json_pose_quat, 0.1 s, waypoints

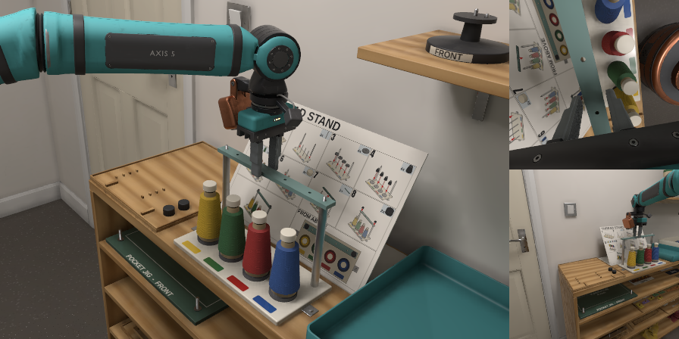R 551 -420 205, 0 0 -100, -96 29 0, 34. Camera -222 -841 648, 77 44 -46, 52 -86 4
{"arm": {"position": [0.551, -0.420, 0.205], "rotation": [0.002, 0.597, -0.802, -0.001], "gripper": 0.034}}

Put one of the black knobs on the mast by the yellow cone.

{"arm": {"position": [0.553, -0.410, 0.219], "rotation": [0.002, 0.594, -0.804, 0.002]}}
